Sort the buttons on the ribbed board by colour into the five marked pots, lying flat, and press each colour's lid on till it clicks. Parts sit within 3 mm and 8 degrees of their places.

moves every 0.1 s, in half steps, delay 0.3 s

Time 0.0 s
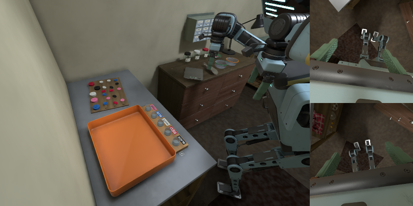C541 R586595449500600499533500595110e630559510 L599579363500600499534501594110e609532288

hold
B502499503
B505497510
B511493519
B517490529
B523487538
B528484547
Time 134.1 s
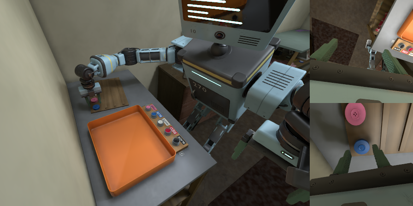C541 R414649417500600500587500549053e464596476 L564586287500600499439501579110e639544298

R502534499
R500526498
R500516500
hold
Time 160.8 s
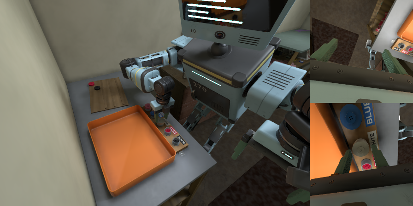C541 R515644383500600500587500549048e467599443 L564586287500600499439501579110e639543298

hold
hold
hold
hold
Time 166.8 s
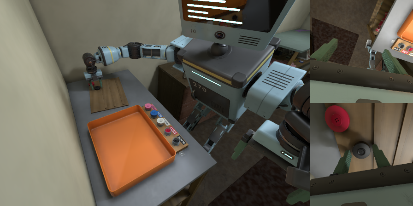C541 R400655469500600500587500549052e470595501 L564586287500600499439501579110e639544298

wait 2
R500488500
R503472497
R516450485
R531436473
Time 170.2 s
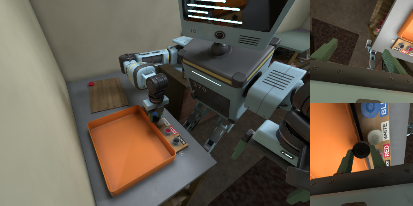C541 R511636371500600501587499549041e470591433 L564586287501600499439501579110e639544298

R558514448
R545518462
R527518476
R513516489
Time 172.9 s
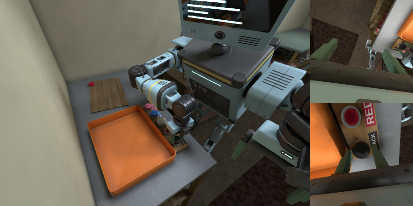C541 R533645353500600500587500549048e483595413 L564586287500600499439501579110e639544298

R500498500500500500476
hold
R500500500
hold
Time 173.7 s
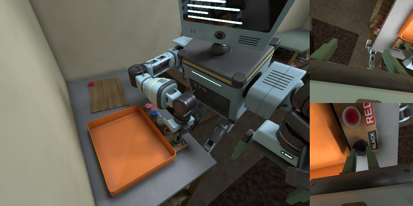C541 R533643353500600500587500549024e483594413 L564586287500600499439501579110e639544298

R500512500
R500516500
R500520500
R500522500
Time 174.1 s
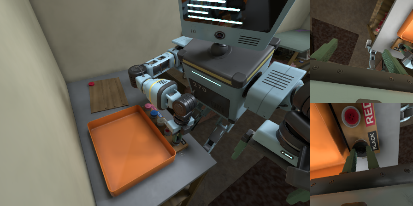C541 R533645353500600500587500549024e483595413 L564586287500600499439501579110e639544298

R500520500
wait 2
R500510500
R500500500
R495488503
R489476510500498500528
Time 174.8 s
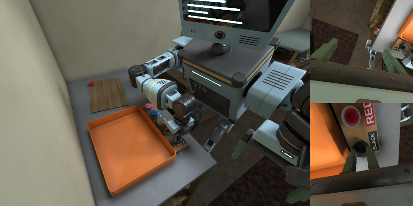C541 R533645353500600500587500549024e483595413 L564586287500600499439501579110e639544298

R468466529502496500500
R445466548501496502500
R429474563501496502500
R420480573502496500500
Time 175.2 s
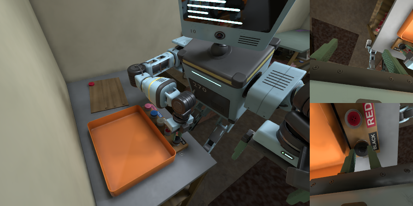C541 R530641355500600501587499550044e481593415 L564586287500600499439501579110e639544298

R416488574502494500500
R416494574504494501500
R415498576503496503500
R415500576503496503500
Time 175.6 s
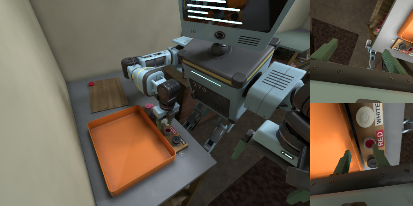C541 R513636370499600501585500553052e470591433 L564586287500600499439501579110e639544298

R416500574e480492598
R415500576504496501500
R415500576504496501500
R417500576502496500500
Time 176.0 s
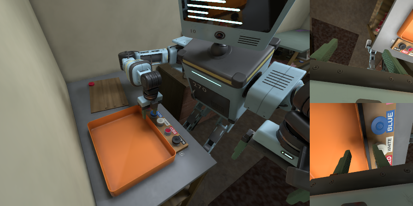C541 R494636386498600503583500555052e464590455 L564586287500600499439501579110e640544298

R416500574501496502500
R416500574503494503500
R416500574
R415500576502496500500
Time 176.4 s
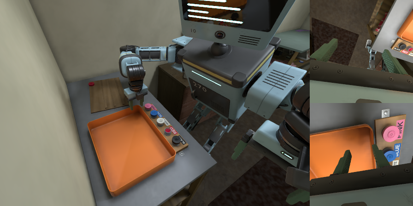C541 R474636404497600504581500558052e463590476 L564586287500600499439501579110e640543298

R417500576501496502500e519490573
R418500574503496503500e518488560
R416498574503496503500
R416500574504496501500
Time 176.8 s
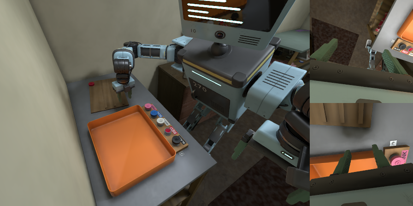C541 R458636418496600505579500561052e467589492 L564586287500600499439501579110e640543298

R418500574502496500500
R415500576501494502500
R416500574501494502500
R418500574504496501500
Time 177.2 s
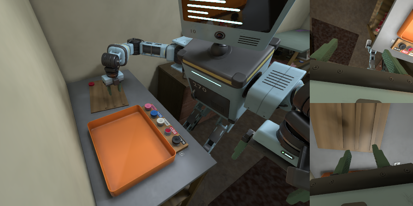C541 R439636434495600507577500563052e470588503 L564586287500600499439501579110e639544298

R416500574503496503500
R416500574501496502500e504492507
R418502574501496502500
R416504574501496502500
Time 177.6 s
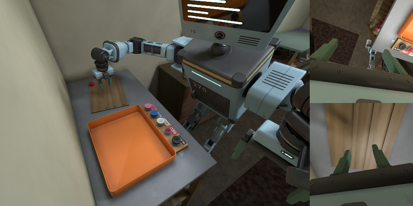C541 R421636450493599508575500566052e473588507 L564586287500600499439501579110e639544298

R416510572501494502500
R416514572503494503500
R422522567
R432532559502496500500
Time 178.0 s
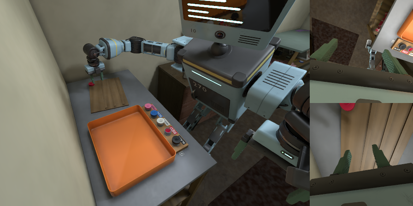C541 R400637469492599509572500569052e472587505 L564586287500600499439501579110e639543298

R448540545501494502500
R465542526503494503500
R481534512
R491524502501498502500
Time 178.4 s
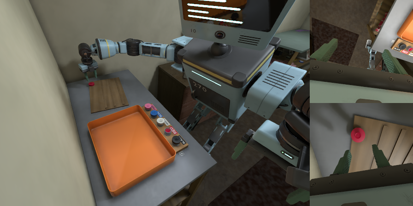C541 R388643480491599510570499571052e468589496 L564586287500600499439501579110e640543298

R496512501
R498504500
hold
hold
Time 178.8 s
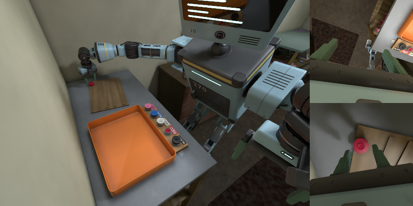C541 R385649482489599511569500572052e467591492 L564586287500600499439501579110e640543298

R500514502
R497530503
R497534503
R498526501
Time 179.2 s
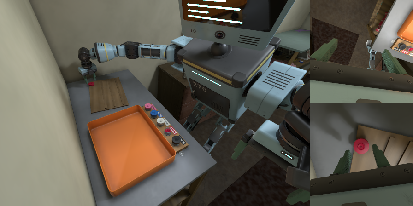C541 R385651482489599511569500572052e467592492 L564586287500600499439501579110e639543298

R498514500
R498506500
R500500500
R500500500500500500478
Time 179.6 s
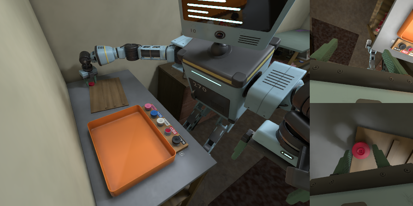C541 R385656482489599511569499572052e466594491 L564586287500600499439501579110e639543298

hold
hold
hold
hold
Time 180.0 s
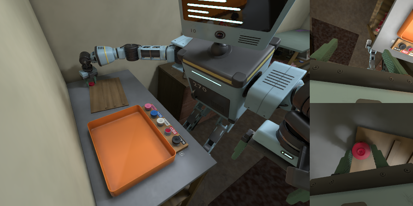C541 R385656482489599511569500572042e466594490 L564586287500600499439501579110e639543298

hold
R502486500
R505470497500502500500
R515448487500504500500
R531434473500504500500
R554434458500506500500
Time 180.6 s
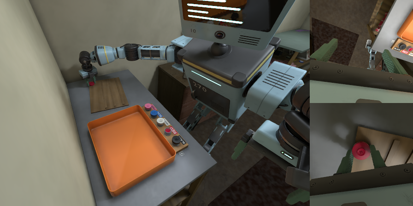C541 R385653482489599511570500572041e467593492 L564586287500600499439501579110e639543298

R570446443
R580462433500504498500
R585476430500506498500e517488533
R586488428
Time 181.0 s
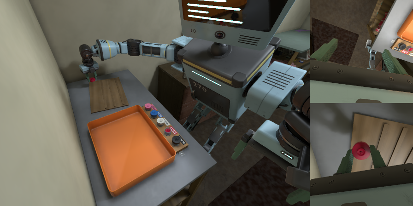C541 R396640473489599511572500570041e470589502 L564586287500600499439501579110e639543298

R586494427499504498500
R586498427498506500500
R588502427500506500500
R588502427500504498500
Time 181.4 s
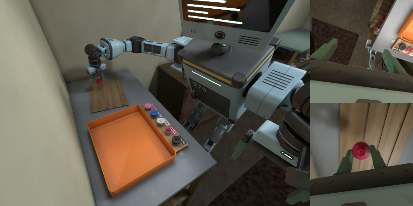C541 R414636458490599512574500567041e473587508 L564586287500600499439501579110e639544298

R587502425499504498500
R587502425499506498500e485498469
R588502427e482496463
R586500428500504500500
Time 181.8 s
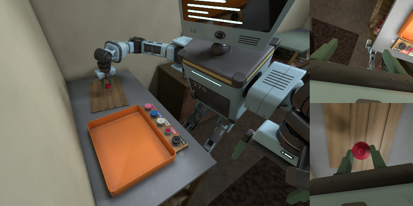C541 R433636442490599512577500564041e472588506 L564586287500600499439501579110e639544298

R586502428500506500500
R586500427
R586500427500504500500
R586500427498506500500e480500429
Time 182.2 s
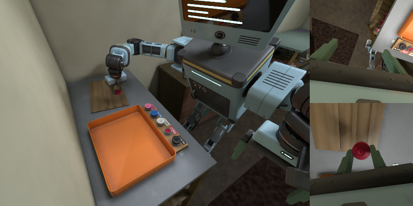C541 R454636425491599513579500561041e468588497 L564586287501600499439501579110e639544298

R586500427e483494420
R586500427499504498500e486482414
R586500428500506498500e492482409
R586500428500506500500e498486401
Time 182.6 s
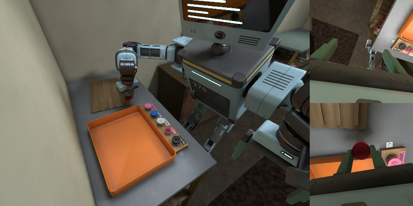C541 R471636411491599512581500559041e464588481 L564586287501600499439501579110e639544298

R586502427498504500500e502480402
R586502427498504500500e508480399
R586498428500504500500e518486395
R586502428500504500500e526494395
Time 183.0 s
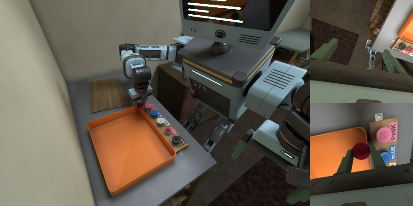C541 R489636396492599513583499556041e463584460 L564587287501600499439501579110e639544298

R586508428499504498500
R581510429498506500500
R576512436498506500500
R562518449500504500500
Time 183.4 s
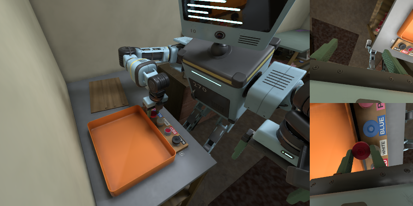C541 R508637381492599514585499553041e468583437 L564586287501600499439501579110e639543298

R546522462500504500500
R527520476
R513518489498502500500
hold
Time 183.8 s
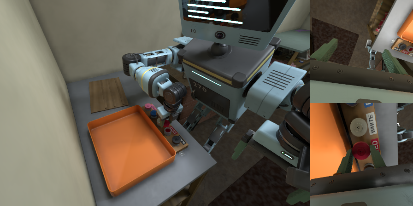C541 R522640369493599514587499549041e476585421 L564586287501600499439501579110e639543298

hold
R500500500
hold
R500502500
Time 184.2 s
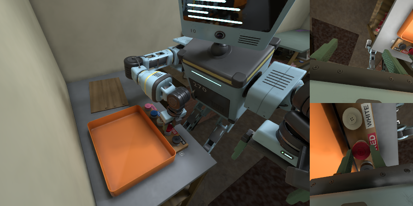C541 R524643368493599513587500549041e477587420 L564586287500600499439501579110e639543298

R498508500
R499516498
R499518498
R498518500
R500512500
R500508500500500500510
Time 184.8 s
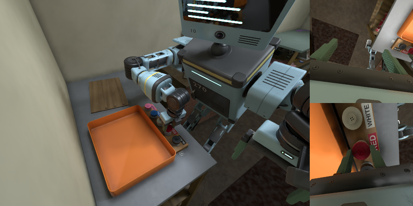C541 R523645368493599513587500549041e477588420 L564586287500600499439501579110e639543298

R500504500500500500507
hold
hold
hold
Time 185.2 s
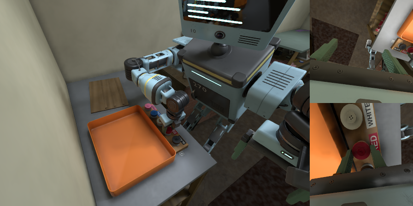C541 R523647368493599513587500549051e477589420 L564586287500600499439501579110e639543298

hold
R500488500493500496500
R500478500485500492500
R500480500482500491500
R500490500483500492500
R500496500489500493500
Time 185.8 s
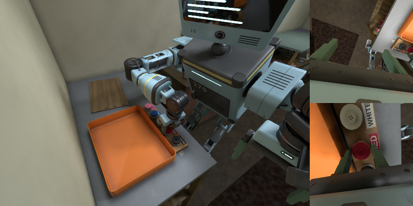C541 R523646368495599510587500549048e476589423 L564586287500600499439501579110e639543298

hold
hold
R500500500500500500476
hold
